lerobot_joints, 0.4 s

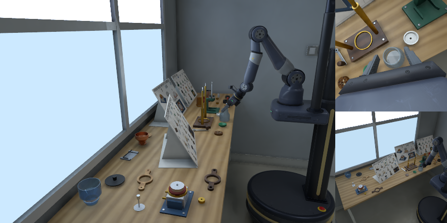R joints -15 46 121 -143 28 -13, 479 44 869, 62 -14 -77, -21 -98 1, 72. Torso joints 545. Base. Camera 274 1770 1420, 33 -89 -31, -94 -34 -4
{"j1.pos": -14.6, "j2.pos": 45.7, "j3.pos": 120.8, "j4.pos": -142.5, "j5.pos": 28.3, "j6.pos": -13.2, "grip.pos": 65, "t1.pos": 544.5, "forward.pos": 0.0, "left.pos": 0.0, "turn_left.pos": 0.0}

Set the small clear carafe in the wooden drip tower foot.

{"j1.pos": -14.5, "j2.pos": 46.5, "j3.pos": 120.5, "j4.pos": -143.5, "j5.pos": 28.6, "j6.pos": -12.5, "grip.pos": 65, "t1.pos": 544.5, "forward.pos": 0.0, "left.pos": 0.0, "turn_left.pos": 0.0}
